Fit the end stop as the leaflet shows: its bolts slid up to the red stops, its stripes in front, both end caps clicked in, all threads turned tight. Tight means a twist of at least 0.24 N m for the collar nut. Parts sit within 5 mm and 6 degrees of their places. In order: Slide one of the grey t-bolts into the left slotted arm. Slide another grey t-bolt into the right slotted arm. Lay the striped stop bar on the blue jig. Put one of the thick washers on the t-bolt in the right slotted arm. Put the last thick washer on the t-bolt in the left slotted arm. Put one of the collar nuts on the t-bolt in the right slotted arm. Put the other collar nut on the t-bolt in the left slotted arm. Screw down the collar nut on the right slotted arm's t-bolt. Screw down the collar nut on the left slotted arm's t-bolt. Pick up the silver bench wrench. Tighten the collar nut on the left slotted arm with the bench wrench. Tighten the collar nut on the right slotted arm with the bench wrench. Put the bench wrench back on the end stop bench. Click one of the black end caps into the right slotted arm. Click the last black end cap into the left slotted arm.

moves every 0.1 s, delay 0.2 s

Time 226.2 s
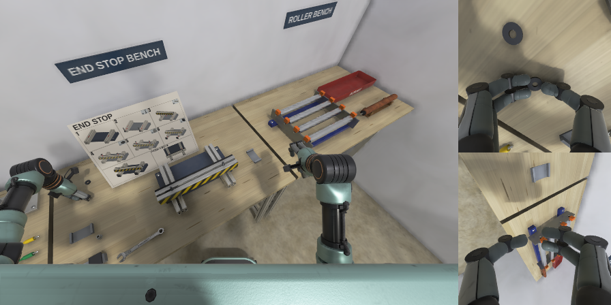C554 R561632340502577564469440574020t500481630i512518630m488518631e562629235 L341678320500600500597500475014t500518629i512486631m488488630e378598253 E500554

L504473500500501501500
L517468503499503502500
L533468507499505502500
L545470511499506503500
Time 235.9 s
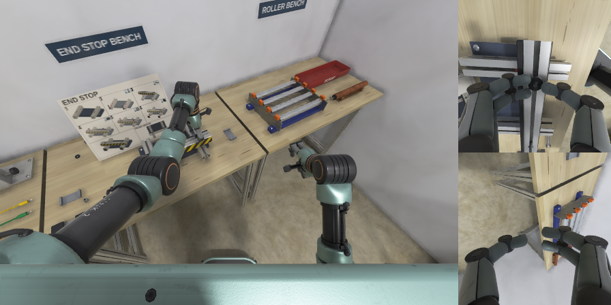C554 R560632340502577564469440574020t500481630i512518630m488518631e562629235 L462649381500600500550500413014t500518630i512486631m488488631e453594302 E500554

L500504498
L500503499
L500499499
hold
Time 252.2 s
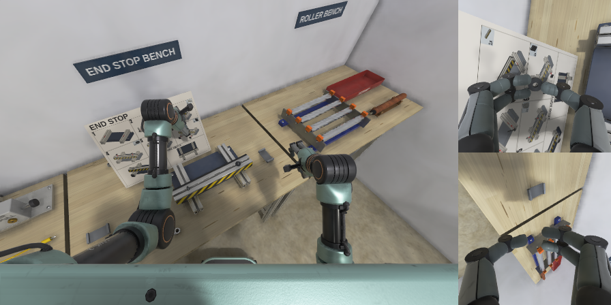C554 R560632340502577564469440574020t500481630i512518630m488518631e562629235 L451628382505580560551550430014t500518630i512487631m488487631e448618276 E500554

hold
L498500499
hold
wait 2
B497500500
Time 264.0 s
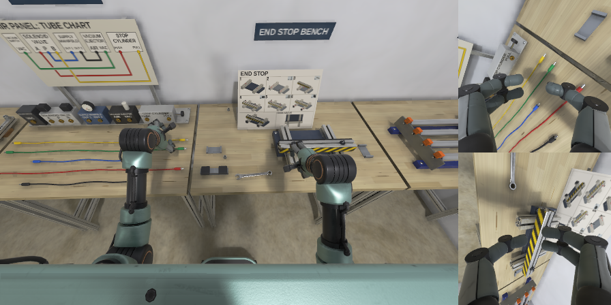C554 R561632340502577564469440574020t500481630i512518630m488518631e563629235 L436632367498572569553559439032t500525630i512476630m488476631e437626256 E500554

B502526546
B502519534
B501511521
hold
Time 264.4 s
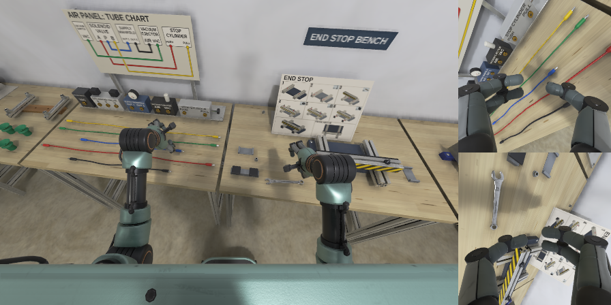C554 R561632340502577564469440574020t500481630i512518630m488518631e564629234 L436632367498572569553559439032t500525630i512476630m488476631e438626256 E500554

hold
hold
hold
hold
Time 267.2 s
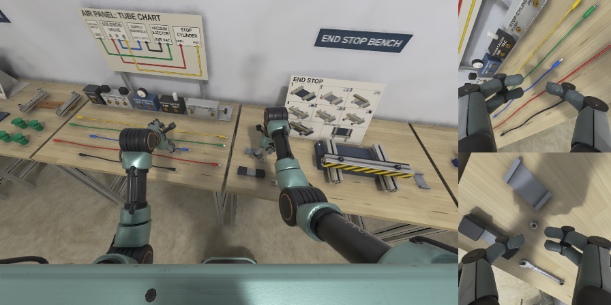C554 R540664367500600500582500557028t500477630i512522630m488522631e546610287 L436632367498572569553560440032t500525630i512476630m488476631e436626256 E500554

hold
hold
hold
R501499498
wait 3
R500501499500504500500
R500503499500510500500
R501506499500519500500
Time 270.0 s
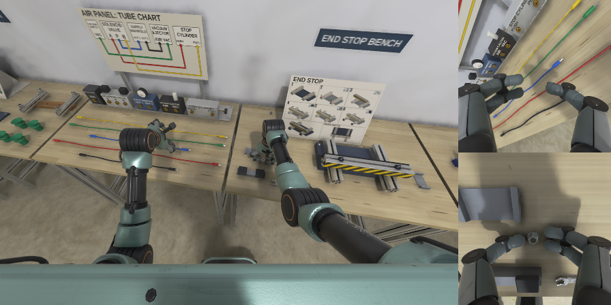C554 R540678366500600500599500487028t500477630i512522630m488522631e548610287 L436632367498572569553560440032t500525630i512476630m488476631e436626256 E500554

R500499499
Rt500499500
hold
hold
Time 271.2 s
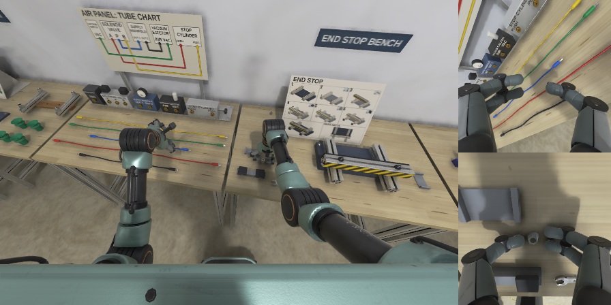C554 R541678366500600500599500487027t500477629i512521630m488521631e548610287 L436632367498572569553560440032t500525630i512476630m488476631e436626256 E500554

hold
Rm500495500
Rt500503500i500495500m500495500
Rt500502500i500495500m500495500
Rt500503500m500495500
Rt500503500i500495500m500495500
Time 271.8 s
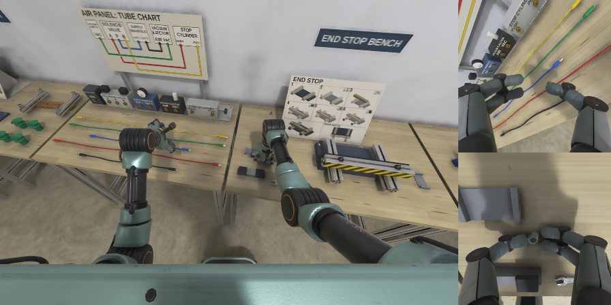C554 R541678366500600500599500487017t500482629i512516630m488516631e548610287 L436632367498572569553560440032t500525630i512476630m488476631e436626256 E500554

Rt500504500i500495500m500495500
Rt500504500m500495500
Rt500504500i500495500m500495500
Rt500499500i500498501m500499500
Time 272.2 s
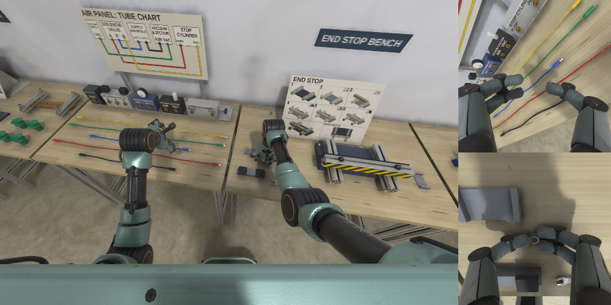C554 R541678366500600500599500487007t500486630i512510630m488510631e548610287 L436632367498572569553560440032t500525630i512476630m488476631e436626256 E500554

Rt500501498i500499499m500498498
Rt500503497i500499498m500497497
hold
Rt500504498i500498499m500496498
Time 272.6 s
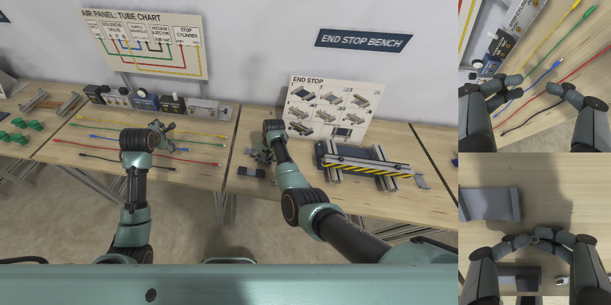C554 R541678366500600500599500487006t500485629i512509630m488509631e548610287 L436632367498572569553560440032t500525630i512476630m488476631e436626256 E500554

hold
hold
R500495499 L498500497499497497500t500499500i500501500m500501500
R500491499 L494502494497493492500t500496498i500502499m500503499
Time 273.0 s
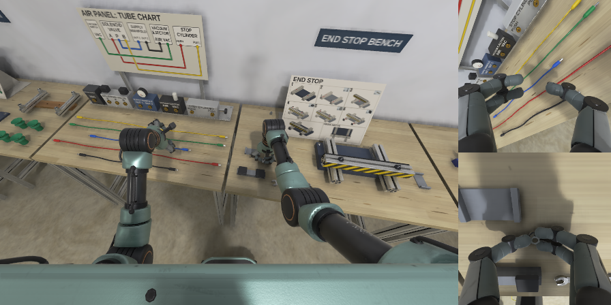C554 R541678366500600500599500487006t500486629i512509630m488510631e548610287 L436632367498572569553560440032t500525630i512476630m488476631e436626256 E500554

R500483498 L487506489495486485500t500499500i500501500m500501500
R501476498502500500500 L481509485492480479500t500497499i500502499m500502499
R505466498507501499500 L478511481490474475500t500502500i500499500m500500501
R512459498513501499500 L476512480489471473500t500499500i500501500m500502500
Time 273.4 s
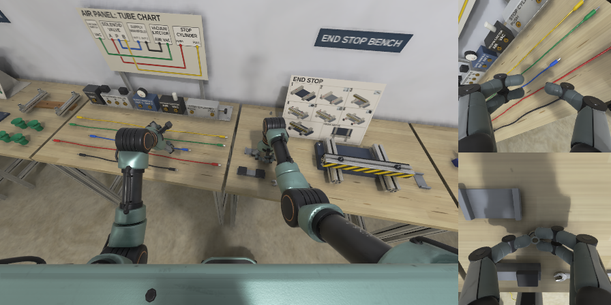C554 R540673366499600500599501487006t500486629i512509630m488510631e547611286 L432634364500576565569547445028t500523629i512477630m488478630e426626255 E500554

R519456497519501500500 L476513479488469474500t500501501i500500501m500500501
R524457497524502500500t500505498m500495497 L476512479487469476500
R527457497527503500500i500497499m500494497 L476512480486467477500m500499500
R528455498529503500500 L474514479485465477500
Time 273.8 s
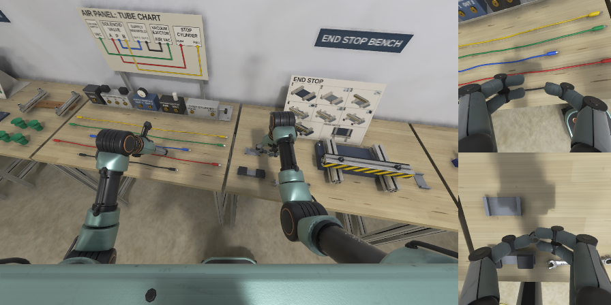C554 R547654366500597526599503486006t500486629i512509630m488510631e549619274 L421640355506586551598505481028t500523630i512478631m488478631e409621252 E500554

R527457498528502500500 L474514479485464478500
R524462498525501500500 L474514479484463480500
R519471499519501500500m500494496 L473514479483461481500
R513480499513501500500i500498499 L474514479482461483500
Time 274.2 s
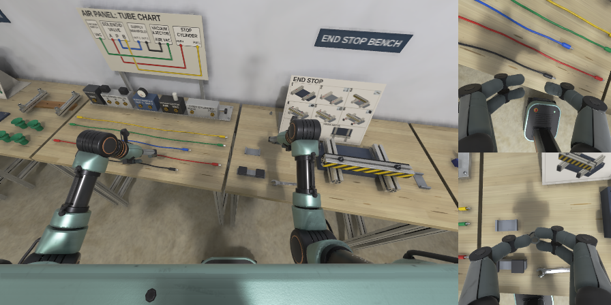C554 R557639367501582557599509485006t500486629i512508630m488509631e557625260 L412645347511592538594478526028t500523630i512478631m488478631e393613249 E500554

R506489500507501500500t500504498m500495497 L475513480483463486500
R502496499503500500500i500499500 L478512482484467488500
L483509486488475492500
L489505490492483495500
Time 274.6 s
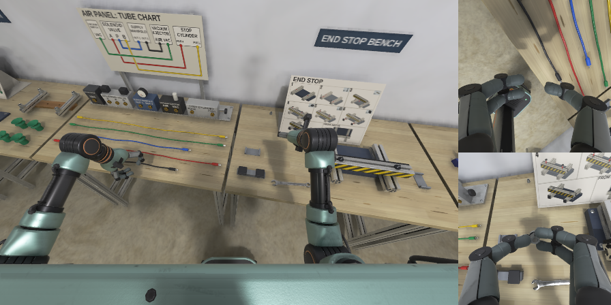C554 R561632367502572569598511485006t500486629i512508630m488509631e561627256 L401652339516596522560473575028t500523630i512478631m488478631e384606248 E500554

L495501494495491498500
L499500497
hold
hold
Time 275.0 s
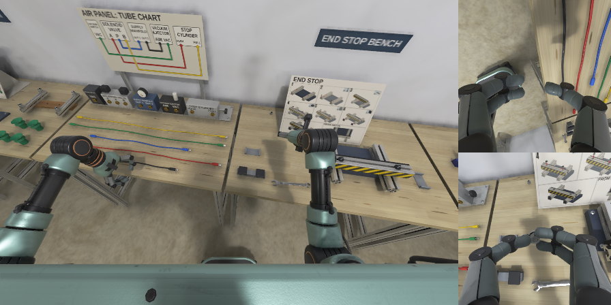C554 R561632367502572570598511486006t500486629i512508630m488509631e561627256 L397654336519597515540479589028t500523630i512478631m488478631e383605248 E500554

hold
hold
L501498499
L502498499
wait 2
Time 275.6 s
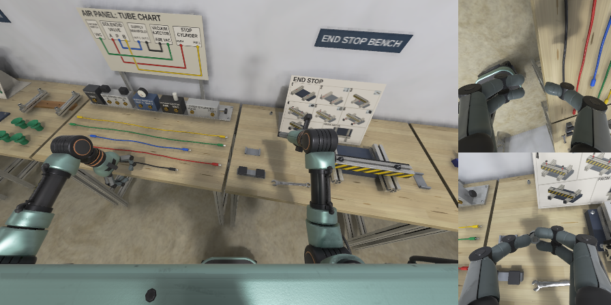C554 R561632367502572570598511486006t500486629i512508630m488509631e561627256 L398654335519597515540479589028t500523630i512478631m488478631e383605248 E500554

hold
B501499499
B505496495
B512489487
B521482479
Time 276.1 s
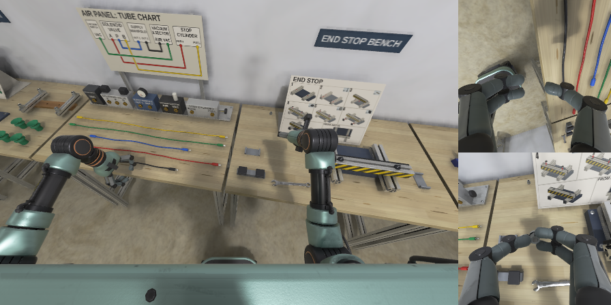C554 R561631367502572570598511486006t500486629i512508630m488509631e561627256 L398654336519597515540478589028t500523630i512478631m488478631e383605248 E500554

B529474470
B535469464
L503499502 B540463458
B546458451
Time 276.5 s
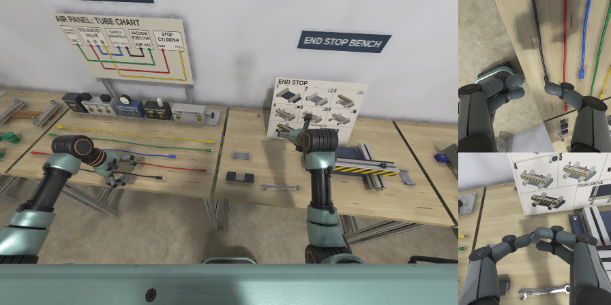C554 R562632367502572570598511486006t500486629i512508630m488509631e560627255 L398654336519597515540479589028t500523630i512478631m488478631e382605244 E500554

B549454447
B551452444
B552451443
B551452445
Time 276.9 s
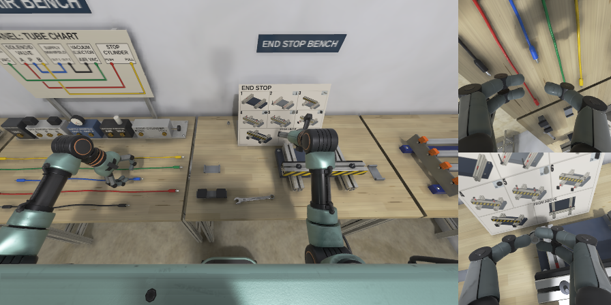C554 R561632367502572570598511486006t500486629i512508630m488509631e559627254 L398654336519597515540479589028t500523630i512478631m488478631e381605243 E500554

B550453446
B549454447
B543460453
B540464458
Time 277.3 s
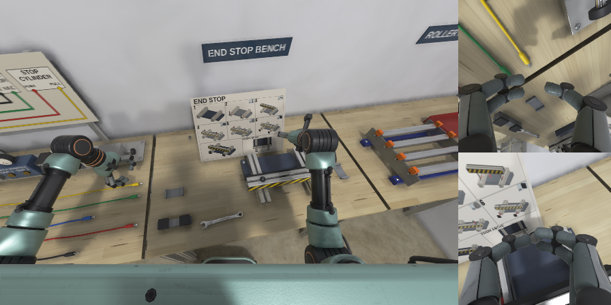C554 R561632366502572570598511486006t500486629i512508630m488509631e558627253 L397654335519597514540479589028t500523630i512478631m488478631e380605242 E500554

B535469463
B527476471
B520482479
B512489487
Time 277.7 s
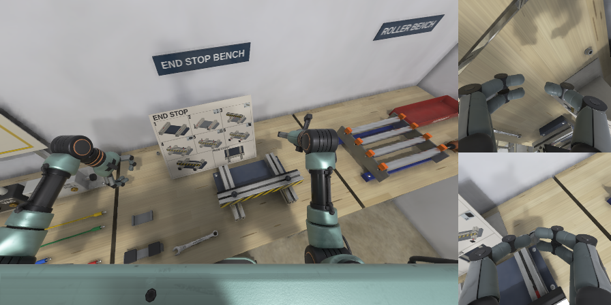C554 R561632366502572569598511486006t500486629i512508630m488509631e560627254 L397654335519597514540479589028t500523630i512478631m488478631e382605246 E500554

hold
hold
hold
hold
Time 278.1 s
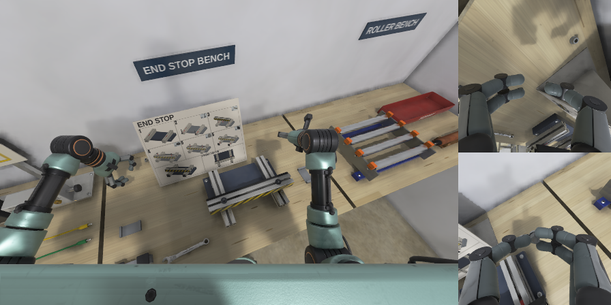C554 R561631367502572570598511486006t500486629i512508630m488509631e561627255 L397654335519597515540479589028t500523630i512478631m488478631e383605247 E500554

hold
hold
hold
hold
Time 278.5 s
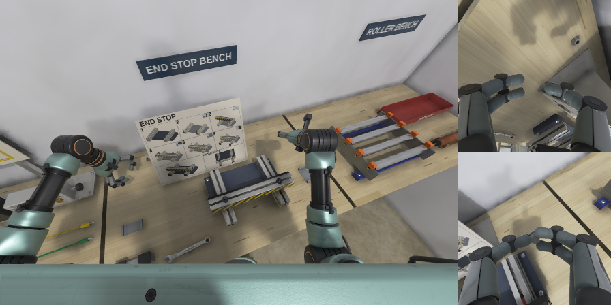C554 R561632367502572570598511486006t500486629i512508630m488509631e561627256 L398654336519597515540479589028t500523630i512478631m488478631e383605248 E500554

hold
hold
L501501505
Rt500503499m500494496 L501503512
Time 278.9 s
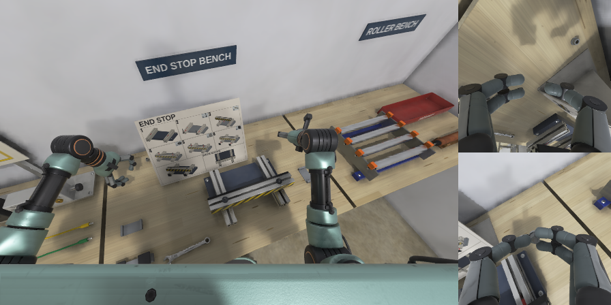C554 R561632367502572570598511486006t500486629i512508630m488509631e561627256 L398654336519597515540479589028t500523630i512478631m488478631e383605248 E500554

L501506524
L502509534
L503512544
L503514548
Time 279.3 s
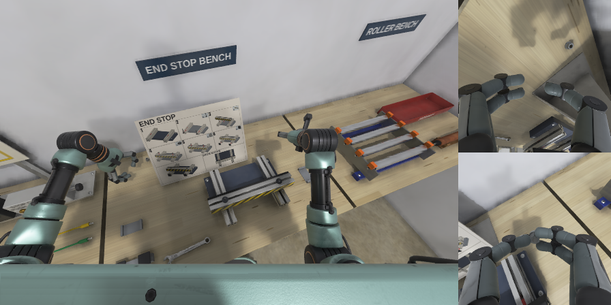C554 R561632367502572570598511486006t500486630i512508630m488509631e561627256 L398658347519597514540479589028t500523630i512478631m488478631e391610257 E500554

L502513546
L502511540
L501507529
L501504517
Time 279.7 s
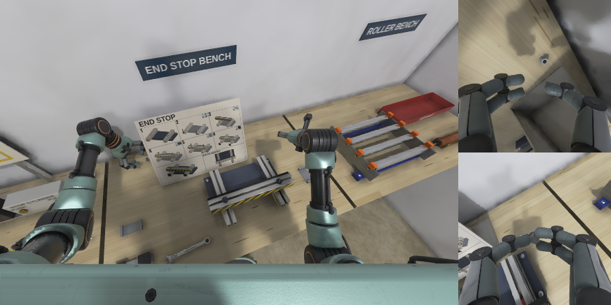C554 R561632367502572570598511486006t500486630i512508630m488509631e561627255 L398663365520597514540479589028t500523630i512478631m488478631e404608277 E500554

L500501507
hold
hold
hold
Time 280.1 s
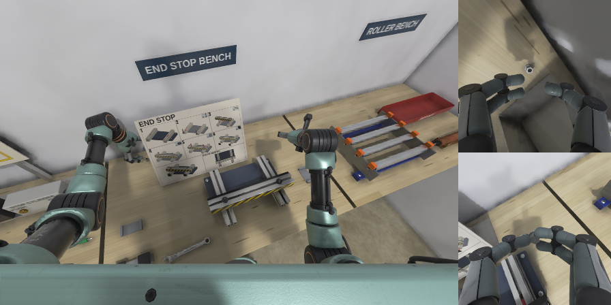C554 R561632367502572570598511486006t500486630i512508630m488509631e561627255 L398664369519597514540479589028t500523630i512478631m488478631e406606282 E500554

hold
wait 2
L501505499
L501513498
L501522498
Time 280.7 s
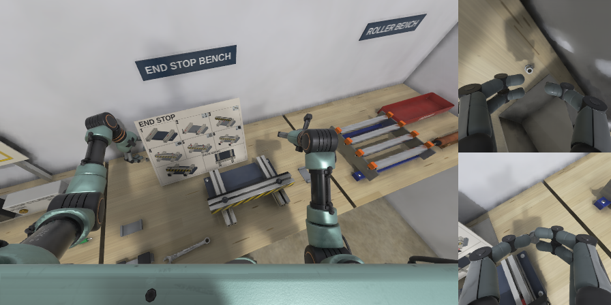C554 R561632367502572570598511486006t500486630i512508630m488509631e561627255 L398666369519597515540479589028t500523630i512478631m488478631e407606282 E500554

L500527498
L500524499501500500500
L500518499
L501508499
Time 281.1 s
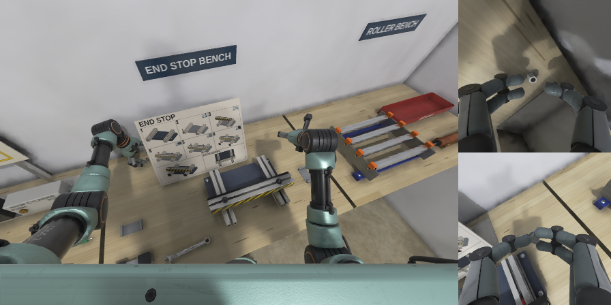C554 R561632367502572570598511486006t500486630i512508630m488509631e561627255 L398676368519597515540478589028t500523630i512478631m488478631e408606283 E500554

L501502499500500500500
hold
L501500499
Lt500496500i500503502m500504500
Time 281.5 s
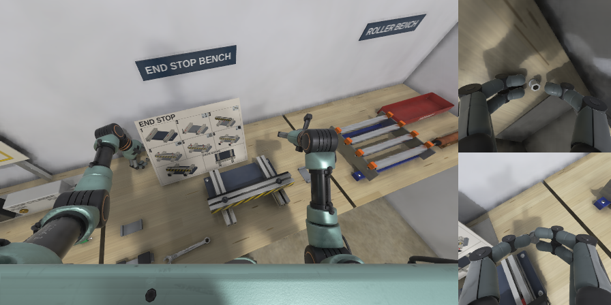C554 R561632367502572570598511486006t500486630i512508630m488509631e561627256 L398677369519597515540478589028t500523630i512479629m488478631e409606285 E500554

Lt500495500i500504501m500505500
Lt500495500m500505500
Lt500496500i500504501m500505500
Li500504501m500505500
Lt500497500i500504501m500505500
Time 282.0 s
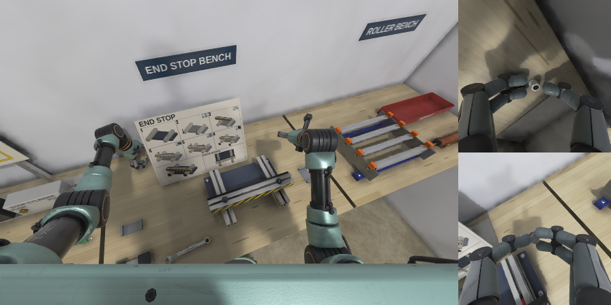C554 R561632367502572570598511486006t500486630i512508630m488509631e561627256 L398677369519597515540478589018t500518630i512483630m488483631e409606284 E500554

Lt500497500i500504501m500505500
Lt500496500i500504501m500505500
Lt500496500i500504501m500505500
Lt500501499i500499500m500505500
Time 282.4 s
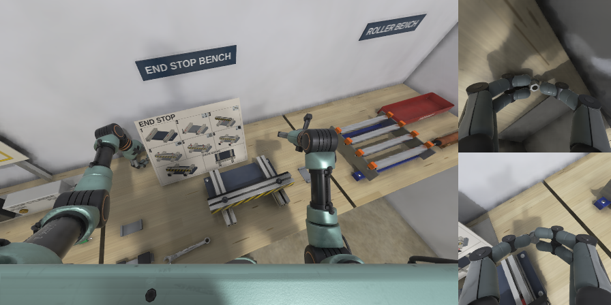C554 R561632367502572570598511486006t500486630i512508630m488509631e561627255 L398677368519597515540478589011t500515630i512487630m488488631e409606284 E500554

Lm500505500
Lt500499498i500502499m500501499
Lt500495498i500503499m500500499
Lt500494498i500504499m500500499
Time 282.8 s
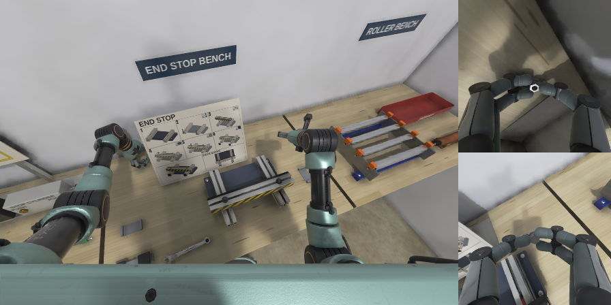C554 R561632367502572570598511486006t500486630i512508630m488509631e561627255 L398677368519597515540478589008t500516630i512488630m488493631e409606284 E500554

Lt500496499
Li500505498m500502499
Lt500497499
Li500506497m500503498
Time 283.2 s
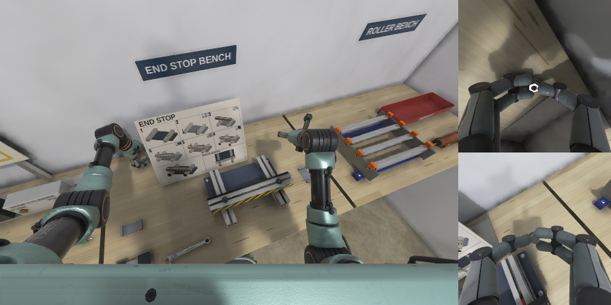C554 R561632367502572570598511486006t500486630i512508630m488509631e561627255 L398677369519597515540478589005t500513629i512488631m488492630e409606284 E500554

hold
Lt500496499
L501496499
L501491499
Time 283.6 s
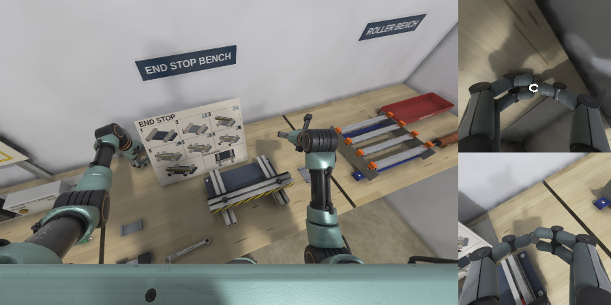C554 R561632367502572570598511486006t500486630i512508630m488509631e561627255 L398677368519597515540478589005t500513628i512488631m488493630e409606284 E500554

L500481499
L499473497501501501500t500497499m500503499
L494467494505504505500
L490464489510508510500i500504498
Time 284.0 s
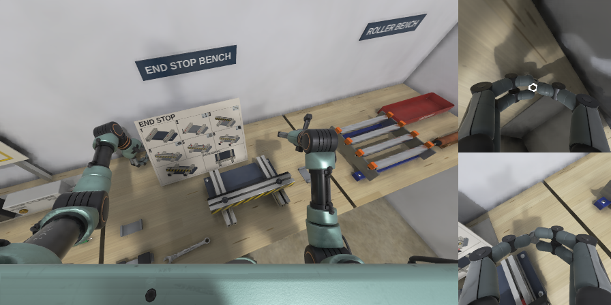C554 R561632367502572570598511486006t500486630i512508630m488509631e561627255 L398671368519597516541478589003t500511629i512490630m488493630e407607282 E500554

L486462485514512515500m500503498
L483461481516515519500
L479459479517517524500
L478458477517518527500
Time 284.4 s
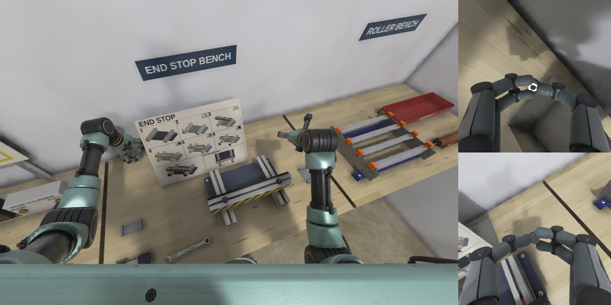C554 R561632367502572570598511486006t500486630i512508630m488509631e561627255 L393658364506596528555473579002t500511629i512491630m488493630e399611266 E500554

L478458478516518529500
L479460479514516529500
L483467483510512525500
L489476488507509518500
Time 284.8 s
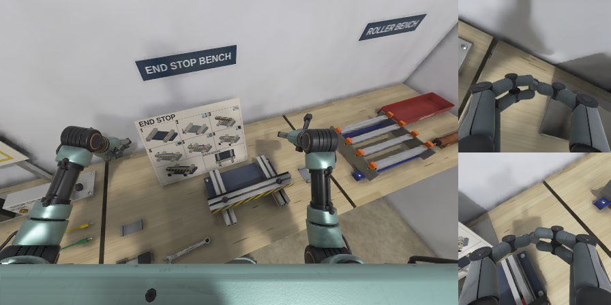C554 R561632367502572570598511486006t500486630i512508630m488509631e561627256 L382639355477581554583487554002t500511629i512491630m488494629e384606246 E500554

L494485493504505511500
L497493496502502505500
hold
hold
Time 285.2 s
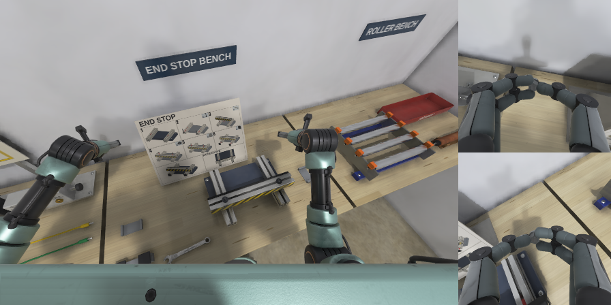C554 R561632367502572570598511486006t500486630i512508630m488509631e561627256 L379632352468572562589500546002t500511629i512491630m488494629e377599240 E500554

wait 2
L501498499
B498498502
B492492506
B484483512
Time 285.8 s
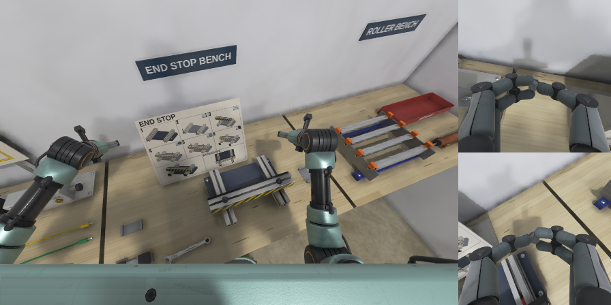C554 R561632367502572570598511486006t500486630i512508630m488509631e561627255 L379632352468572562589500546002t500511629i512491630m488494629e377599239 E500554

B477475518
B471468523
B465462527
B460457531
